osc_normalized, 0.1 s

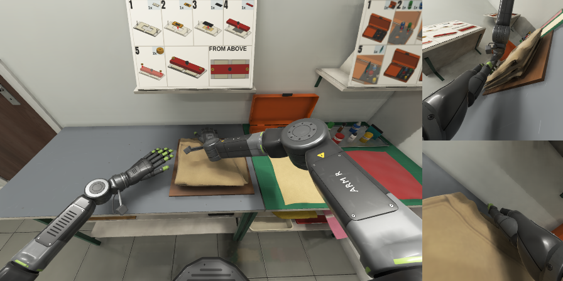R 654 27 12, 37 5 -93, 92 12 38, 0, tips 64 95 80, 23 80 105, 5 84 111, -13 78 106, -31 69 92. L 477 215 24, 50 -43 -75, -45 61 -65, 29, tips 55 -104 74, 27 -143 97, 4 -154 102, -17 -145 98, -40 -123 86. Base. Head 0 41. Camera 106 2 581, 71 0 -70, 0 -100 0

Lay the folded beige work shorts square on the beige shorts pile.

[-0.014, -0.005, 0.000, 0.000, 0.000, 0.000, 1.00, 0.000, 0.000, 0.000, 0.000, 0.000, 0.000, 0.000, 0.000, 0.000, 0.000, 0.000, 0.000, 0.000, 0.000, 0.000, 0.000, 0.000, 0.000, 0.000, 0.000, 0.000, 0.39, 0.000, 0.000, 0.000, 0.000, 0.000, 0.000, 0.000, 0.000, 0.000, 0.000, 0.000, 0.000, 0.000, 0.000, 0.000, 0.000, 0.000, 0.000, 0.000, 0.000]
